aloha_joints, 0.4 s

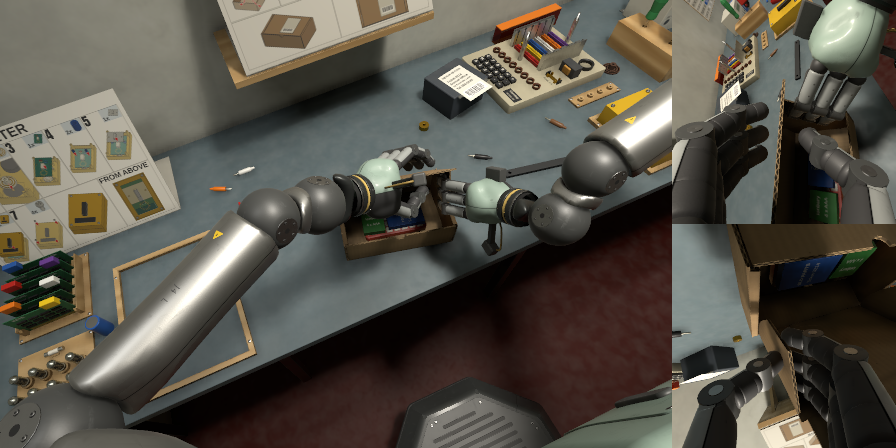R joints 91 33 -124 128 -28 -71 70, 529 -68 133, 80 18 -57, -1 96 29, 0, tips 0 -9 144, 23 7 146, 0 7 147, -23 7 147. L joints 71 54 -83 118 -30 2 115, 522 11 222, 24 -82 -52, -76 17 -63, 27, tips 0 23 145, 23 -23 146, 0 -22 147, -23 -22 146. Torso joints 761. Base. Camera 179 243 763, 51 -11 -85, -38 -92 -11
[1.240, 0.948, -1.452, 2.055, -0.527, 0.036, 2.009, 0.21, 0.000, 0.023, 0.145, 0.023, -0.023, 0.146, 0.000, -0.022, 0.147, -0.023, -0.022, 0.146, 1.583, 0.578, -2.163, 2.236, -0.483, -1.238, 1.224, 0.00, 0.000, -0.009, 0.144, 0.023, 0.007, 0.146, 0.000, 0.007, 0.147, -0.023, 0.007, 0.147, 0.761, 0.000, 0.000, 0.000]

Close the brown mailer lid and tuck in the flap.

[1.236, 0.941, -1.453, 2.050, -0.525, 0.029, 2.005, 0.10, 0.000, 0.016, 0.145, 0.023, -0.016, 0.146, 0.000, -0.014, 0.147, -0.023, -0.014, 0.146, 1.589, 0.576, -2.174, 2.233, -0.475, -1.231, 1.220, 0.00, 0.000, 0.003, 0.140, 0.023, 0.002, 0.144, 0.000, -0.006, 0.141, -0.023, -0.007, 0.140, 0.761, 0.000, 0.000, 0.000]
